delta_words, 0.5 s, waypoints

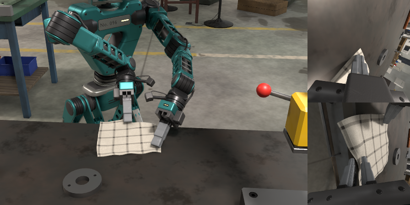R -87 609 1036, 7 67 -74, 6 -74 -67, 16. L 10 603 891, -40 63 -67, -33 -78 -53, 0. Camera 619, 0 46 89, 100 0 0

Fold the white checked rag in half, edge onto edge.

R right 0 tipaway 0 close 15 L down 2 tipaway 0 open 1
